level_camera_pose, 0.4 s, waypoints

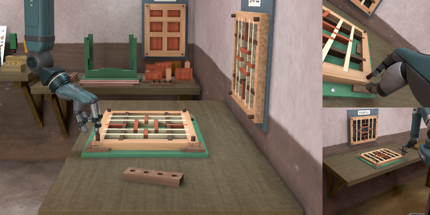R -195 343 1225, 18 98 -3, 88 -17 -44, 10, tips 15 29 124, 15 65 126, 6 43 74. Base. Camera 413, 0 22 97, 100 -1 0
R451586556518598497588483456010t500500500i500500500m500500500 B500500500

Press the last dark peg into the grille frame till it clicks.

R450590557518598497588483456010t500499500
